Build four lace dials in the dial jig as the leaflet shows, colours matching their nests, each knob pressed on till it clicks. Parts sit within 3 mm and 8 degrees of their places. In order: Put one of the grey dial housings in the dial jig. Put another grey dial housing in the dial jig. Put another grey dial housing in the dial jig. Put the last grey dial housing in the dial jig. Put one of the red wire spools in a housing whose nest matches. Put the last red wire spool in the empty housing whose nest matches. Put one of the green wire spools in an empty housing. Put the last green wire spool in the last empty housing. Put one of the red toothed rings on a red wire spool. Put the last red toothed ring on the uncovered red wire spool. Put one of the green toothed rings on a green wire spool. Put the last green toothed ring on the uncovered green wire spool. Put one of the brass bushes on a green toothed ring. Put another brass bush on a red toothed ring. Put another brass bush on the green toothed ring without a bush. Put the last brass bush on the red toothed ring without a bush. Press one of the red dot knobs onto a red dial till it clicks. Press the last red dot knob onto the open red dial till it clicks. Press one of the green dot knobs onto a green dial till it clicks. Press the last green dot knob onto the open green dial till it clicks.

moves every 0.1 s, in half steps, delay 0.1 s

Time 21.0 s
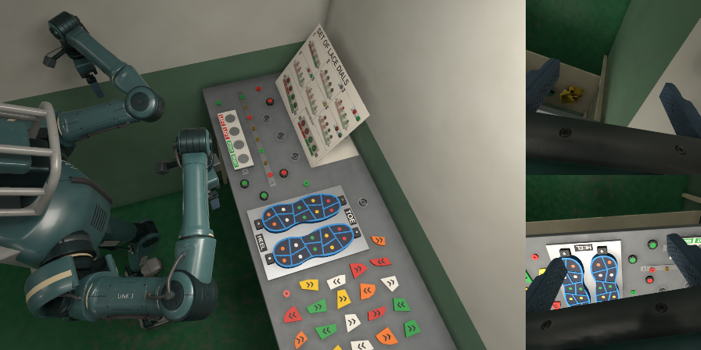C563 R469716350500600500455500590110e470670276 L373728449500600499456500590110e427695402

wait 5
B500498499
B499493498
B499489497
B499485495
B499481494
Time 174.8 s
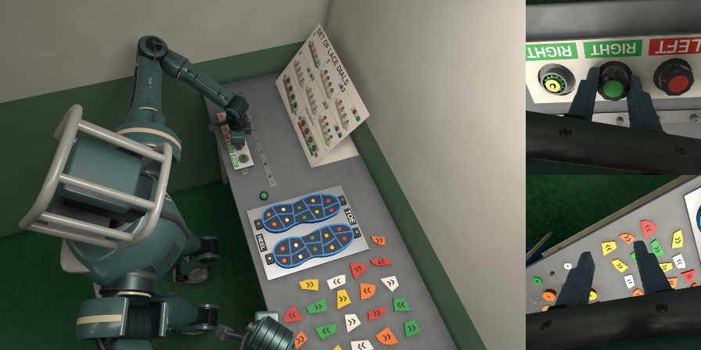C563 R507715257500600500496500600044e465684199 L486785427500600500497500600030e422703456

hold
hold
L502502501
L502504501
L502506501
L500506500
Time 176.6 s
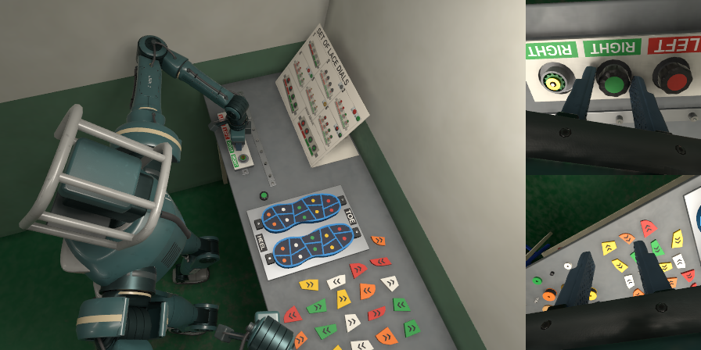C563 R507715257500600500497500600044e465684199 L486783427500600500497500600038e422703456

L498476501
L498486499
hold
hold
L500500500500500500471
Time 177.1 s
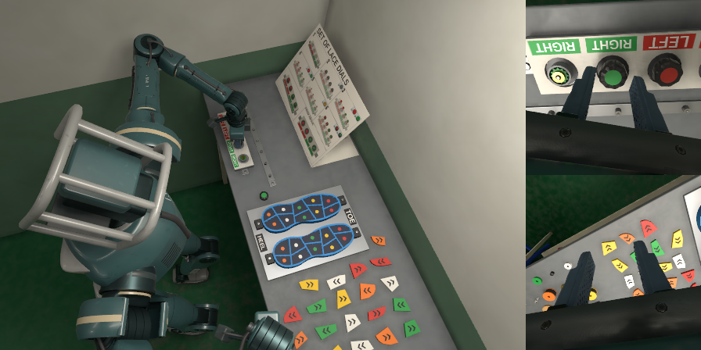C563 R507715257500600500497500600044e465684199 L486779427500600500497500600038e420701456

hold
hold
hold
hold
hold
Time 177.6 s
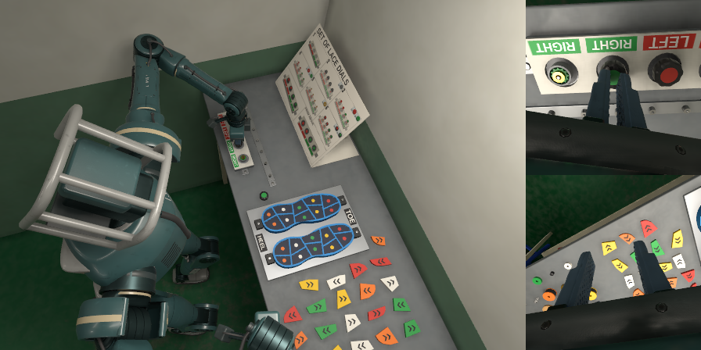C563 R507715257500600500497500600044e465684199 L486779427500600500497500600009e420701456

L500502500
L500506500
L500512500
L500516500
L500516500
L500520500
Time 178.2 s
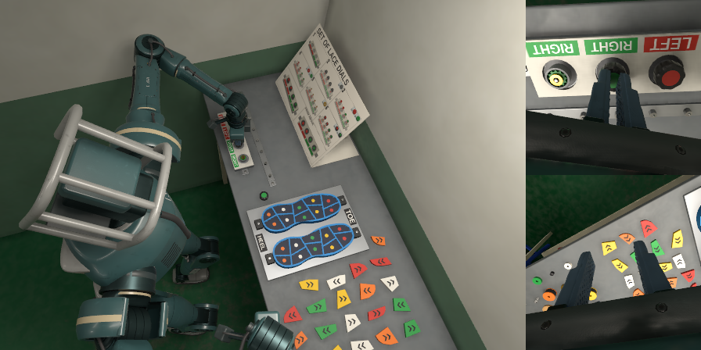C563 R507715257500600500496500600044e465684199 L486781427500600500497500600009e420702456

L500524500
L500524500
hold
hold
L500498500
L501472496499500502535
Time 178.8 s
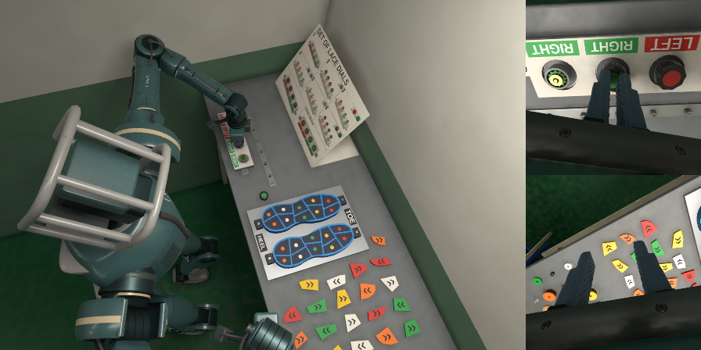C563 R506715256500600500496500600044e465684199 L486781427500600501497499600009e421702456

L512452472
L524452445
L536472425
L544492415
L546500407e601562490
